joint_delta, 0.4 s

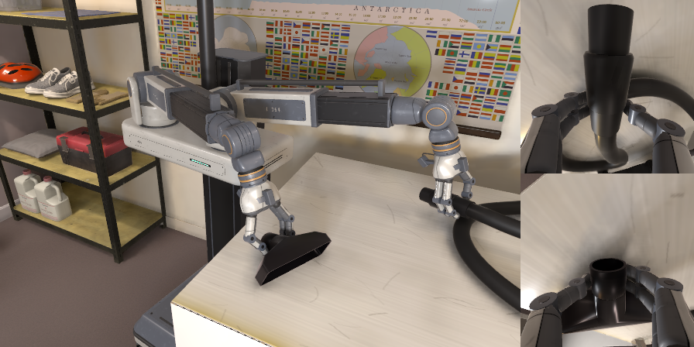R joints -64 94 257 9 -73 -101, 355 530 29, 2 38 -92, -96 27 9, 36, tips 0 -26 144, 12 28 146, -12 28 146. L joints 93 98 162 -4 -76 -117, 0 837 63, -8 37 -93, -90 37 23, 38, tips 0 27 144, 12 -28 146, -12 -29 147. Torso joints 703. Camera 946 895 558, -74 -50 -45, -57 82 1

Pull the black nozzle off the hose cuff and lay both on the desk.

R501498501502499499503t500498500i500502500m500502500 L499499499499505496503t500502500i500498500m500498500
